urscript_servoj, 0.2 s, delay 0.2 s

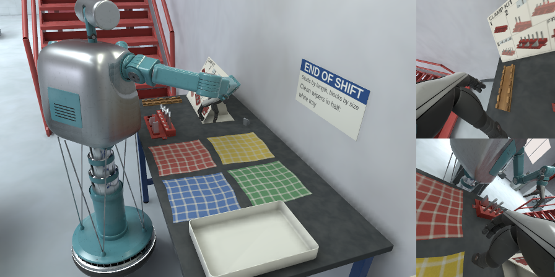R joints 30 87 -41 96 123 -76 -99, 332 -428 112, 0 0 -100, -12 99 0, 48, tips 15 15 124, 21 78 125, 4 78 125. L joints 53 22 -49 121 24 -109 57, 473 98 189, 0 0 -100, -100 0 0, 96, tips 15 12 123, 21 -106 124, 4 -106 125. Torso joints 337. Base. Camera -1008 -1069 834, 79 38 -49, 44 -90 2
servoj([0.5213, 1.5098, -0.7210, 1.6690, 2.1551, -1.3205, -1.7345]) # right
rq_move(128) # right
set_thumb([0.015, 0.015, 0.124]) # right
set_index([0.021, 0.078, 0.125]) # right
set_middle([0.004, 0.078, 0.125]) # right
servoj([0.9328, 0.3861, -0.8475, 2.1038, 0.4160, -1.9050, 0.9901]) # left
rq_move(0) # left
set_thumb([0.015, 0.012, 0.123]) # left
set_index([0.021, -0.106, 0.124]) # left
set_middle([0.004, -0.106, 0.125]) # left
set_torso([0.337])
set_base([0.000, 0.000, 0.0000])

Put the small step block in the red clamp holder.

servoj([0.4866, 1.5607, -0.7342, 1.6503, 2.2296, -1.1461, -1.5984]) # right
set_middle([0.004, 0.079, 0.125]) # right
